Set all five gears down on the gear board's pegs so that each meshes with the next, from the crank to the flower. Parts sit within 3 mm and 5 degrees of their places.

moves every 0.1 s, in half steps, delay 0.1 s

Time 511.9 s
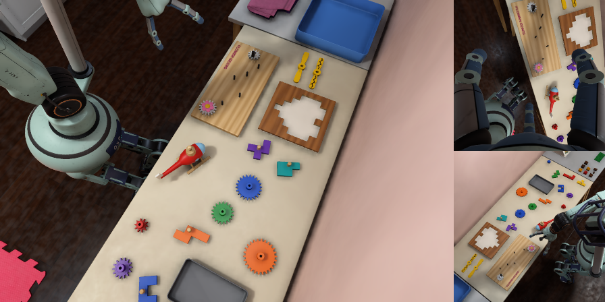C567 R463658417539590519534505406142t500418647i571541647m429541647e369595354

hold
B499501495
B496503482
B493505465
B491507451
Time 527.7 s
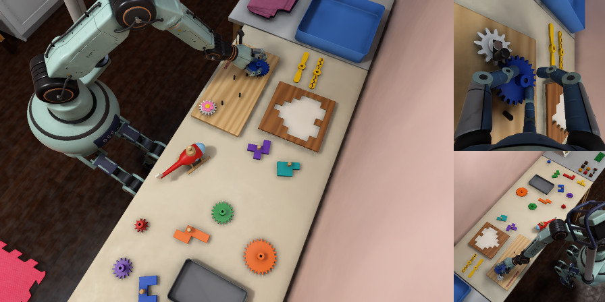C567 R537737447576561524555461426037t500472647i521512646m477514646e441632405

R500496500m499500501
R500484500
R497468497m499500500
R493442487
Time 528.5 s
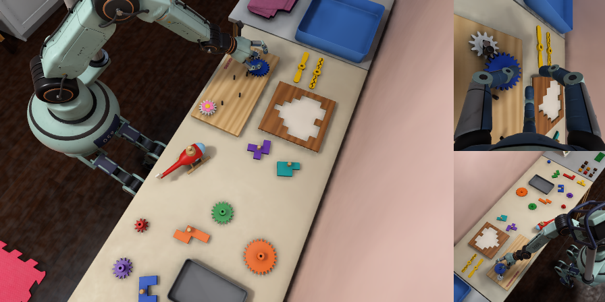C567 R534721441576561524554461426040t500472647i523514647m476514646e433620398

R494474398497508506500
R497482395496510507500
R497486393497510509500
R493490391499510507500
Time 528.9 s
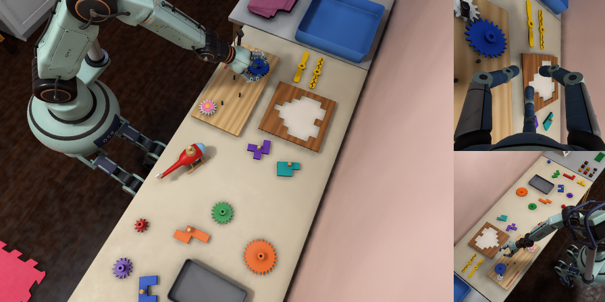C567 R532714419574565518552463423040t500472647i523514647m476514646e426613388

R490494391499510507500
R486496393499512507500
R480496393497512506500
R473496395497512506500
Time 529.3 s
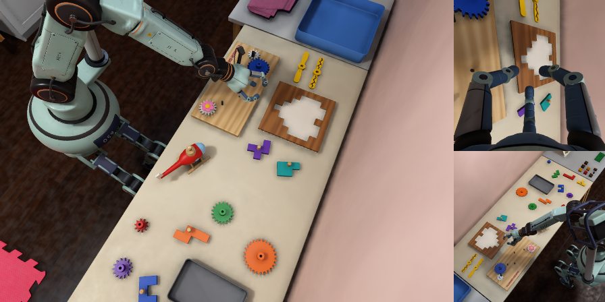C567 R529712395571569512548465419040t500472647i523514647m476514646e421610380

R466494396500512506500
R456496401500512506500
R451498407500514506500
R444500411499514504500
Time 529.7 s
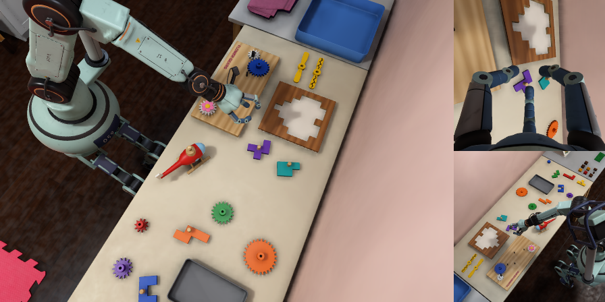C567 R521712373570571505541466416040t500472647i523514647m476514646e415607374

R438500414497514503500
R434500418499514501500
R430502423500514503500
R427504426499514501500
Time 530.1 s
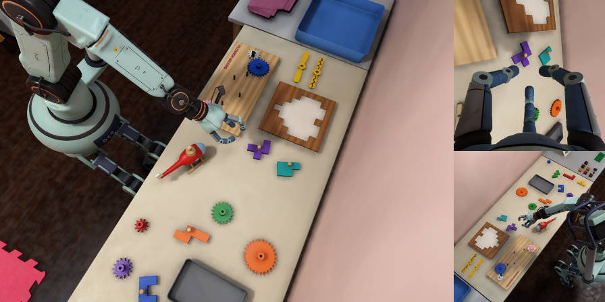C567 R507711353569573498533466412040t500472647i523514647m476514646e407603371

R423504427500514500500
R419506429499514499500
R417506433499514499500
R417506436499514499500
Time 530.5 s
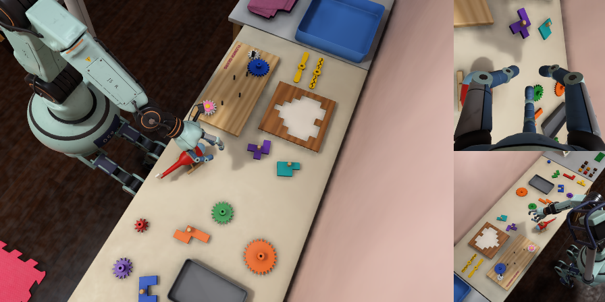C567 R490712337568572491524466409040t500472647i523514647m476514646e399600369

R415508436499514499500
R413508437497514497500
R413508440498512496500
R412510442498512496500
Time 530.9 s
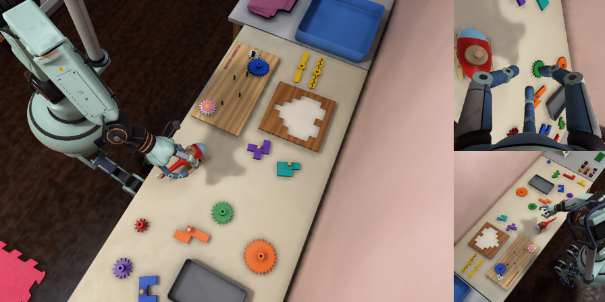C567 R470714323569571483513465407040t500472647i523514647m476514646e393598369

R411510443498512496500
R411512446498512496500
R409514445497512494500
R409516445497510494500
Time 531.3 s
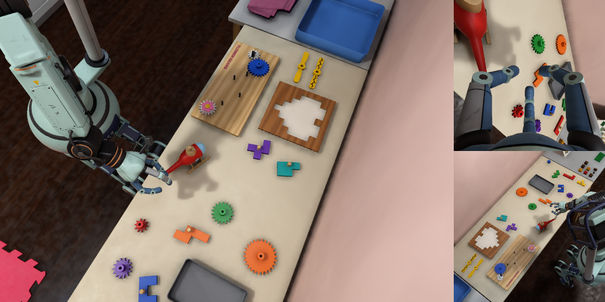C567 R450716310570568477504464407040t500472647i523514647m476514646e391598365

R409518445497508494500
R411522446497508494500
R414526449496508496500
R427532455497504497500
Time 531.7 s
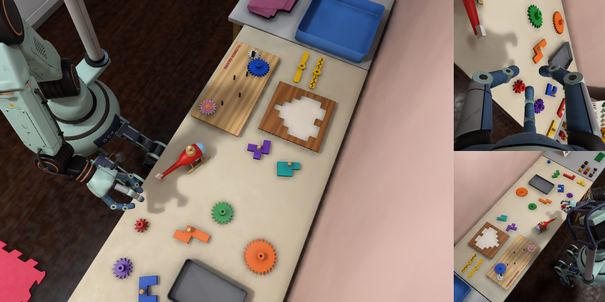C567 R427721297571563470495462408040t500472647i523514647m476514646e387603349

R444534463
R465532476
R485528486
R497516494
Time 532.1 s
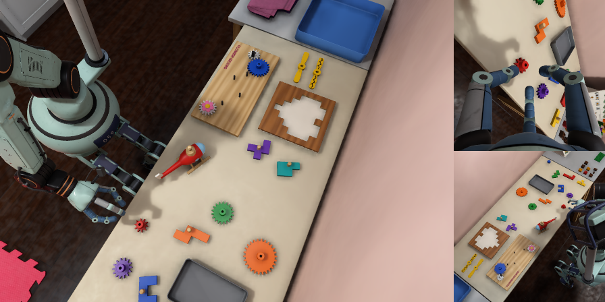C567 R417727290572562469494461408040t500472647i523514647m476514646e384607339

R499506499
hold
R500500500
hold
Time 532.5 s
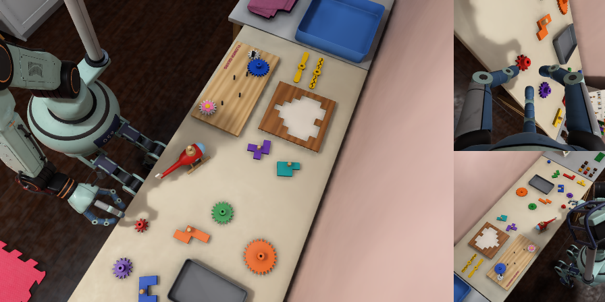C567 R416729289572563469494461408040t500472647i523514647m476514646e384609337

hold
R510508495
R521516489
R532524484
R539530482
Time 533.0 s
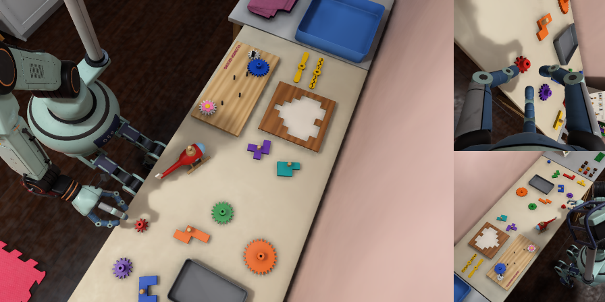C567 R419731288572563469494461408040t500472647i523514647m476514646e385610335

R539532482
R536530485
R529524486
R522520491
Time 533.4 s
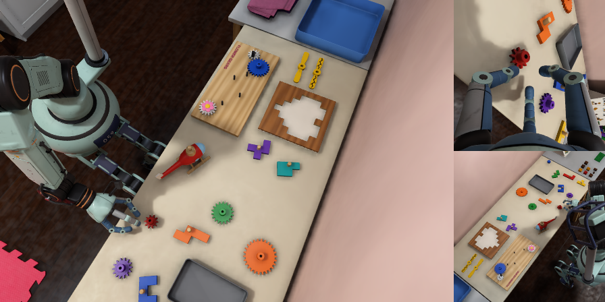C567 R428738284572563469494461408040t500472647i523514647m476514646e391616329

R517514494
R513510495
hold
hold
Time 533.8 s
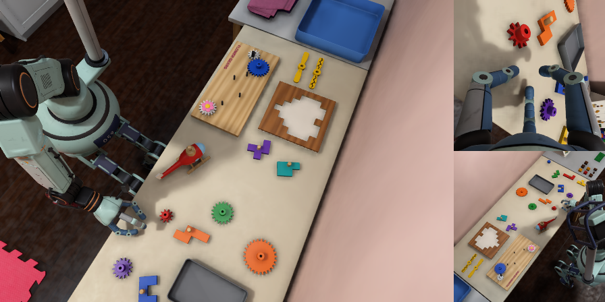C567 R431741282572563469494461408040t500472647i523514647m476514646e393619327

hold
R500486500
R503470503
R513450512499494499500
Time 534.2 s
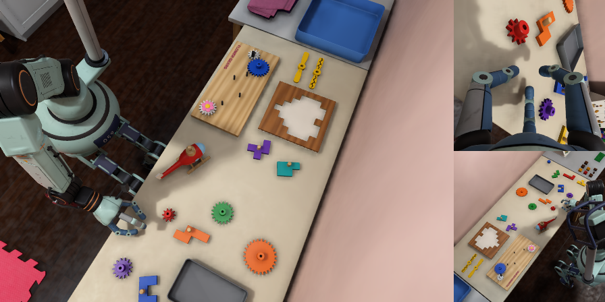C567 R431739282572563469494461408040t500472647i523514647m476514646e393618327

R528440526499488499500
R545448543501484499500
R558462555501480499500
R560478556499482499500
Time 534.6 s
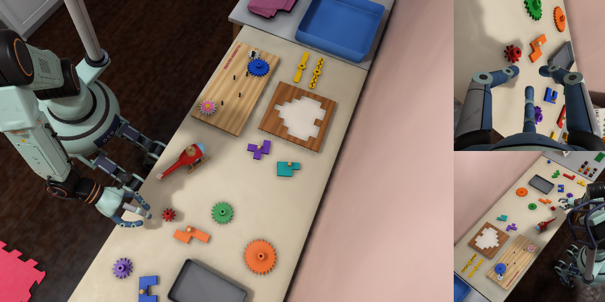C567 R439728290575562476502461408040t500472647i523514647m476514646e393610338

R551490548499486499500
R536498534501492499500
R525504521
R513504510500498500500
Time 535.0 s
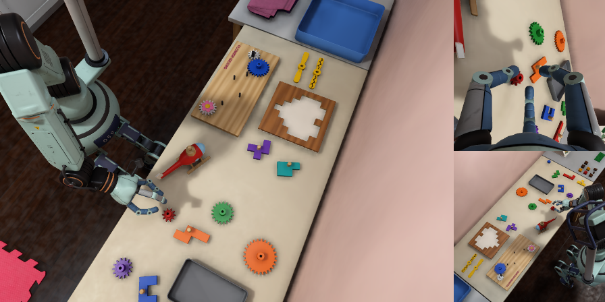C567 R449726299577561482510460409040t500472647i523514647m476514646e397607345

R503502503
hold
hold
R501512487
R503524473
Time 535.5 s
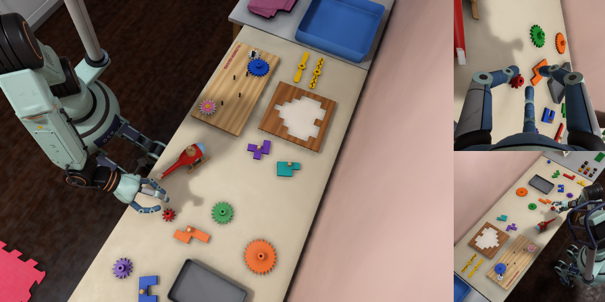C567 R450726300577562482511460409040t500472647i523514647m476514646e397608345

R507538466
R509546467
R511546477
R512540487
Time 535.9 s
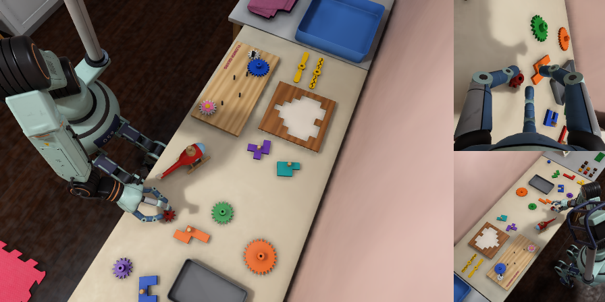C567 R452734293577561483511460409040t500472647i523514647m476514646e400614336

R508530494500500500500
R506520497
R503508500
R501502501
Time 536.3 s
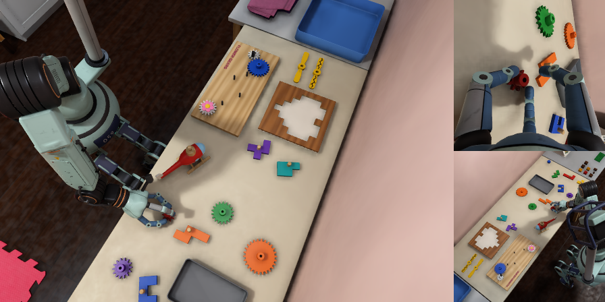C567 R453741291577561483511461409040t500472647i523514647m476514646e403620330

R500500500
hold
Rt500506500i495497500m505497500
Rt500502500i498499500m501499500
R500502500t500505498i494496498m506497498
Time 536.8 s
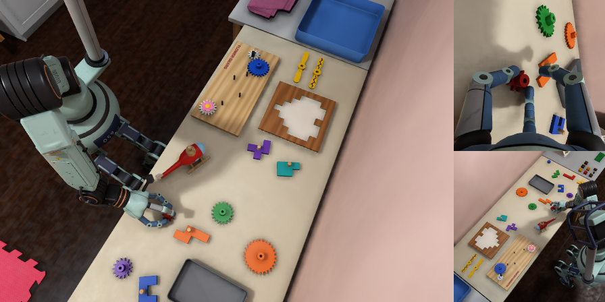C567 R454741291577561483511460409035t500475647i522513647m477513646e403620330

Rt500505500i496497500m504498500
Rt500504500i496498500
Rt500503501i497499501m502499501
Rt500504500i497499500m503498500
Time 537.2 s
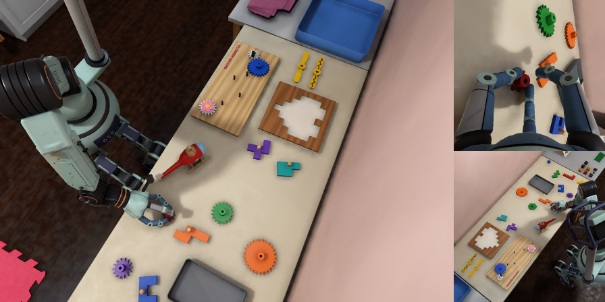C567 R454741291577561483511460409026t500479646i518510646m481511646e404620330

Rt500501500i499500500m501499500
Rt500503498i496497498m505497498
Rt500505497i494496496m507495496
hold
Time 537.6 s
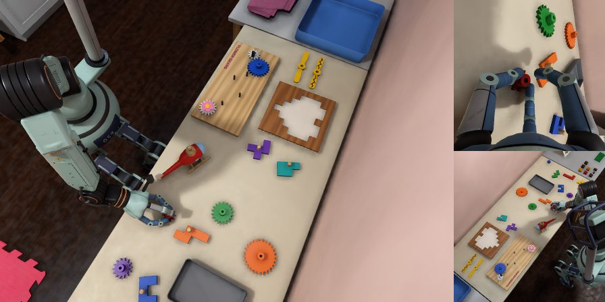C567 R454741291577561483511460409023t500480647i515509646m482511647e404620330

Rt500506498i496498498m506494497
hold
hold
hold
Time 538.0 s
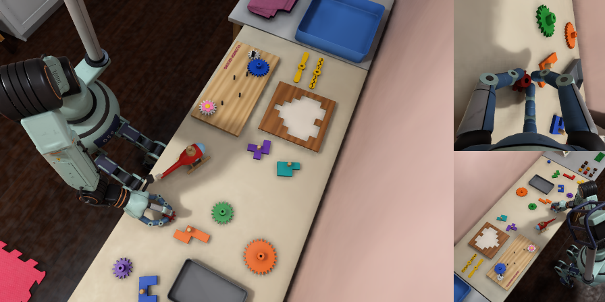C567 R454741291577561483511460409017t500481646i510506643m484511646e404620330

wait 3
R500496500
R500484500m504493497
R502468504
R508446515
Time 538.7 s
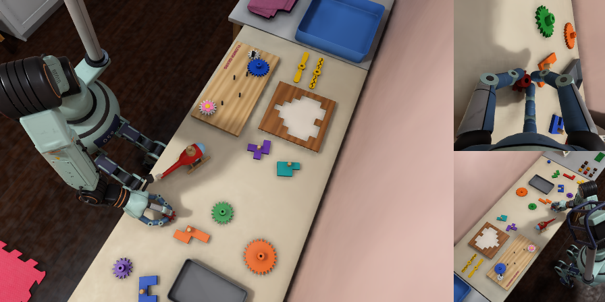C567 R454740291577561483511461409017t500481646i509505643m484511646e403619331

R515428528
R528424546500498500500
R541432561500494500500
R552448573500492500500
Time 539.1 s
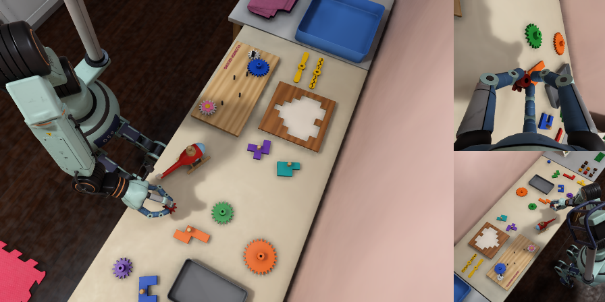C567 R457726298577561483511460409017t500481646i509505643m484511646e400609345

R557462579503492500500
R560472582503490500500
R562480583500490500500
R562486583500490500500
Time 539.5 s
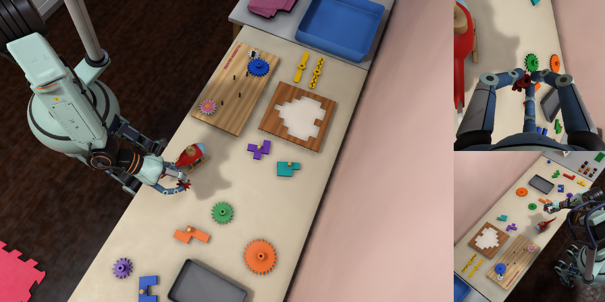C567 R470716315578562488517461409017t500481646i509505643m484511646e398602359

R562490583501488499500m504492498
R562492586501488499500
R559494586500488500500
R556496589500486500500
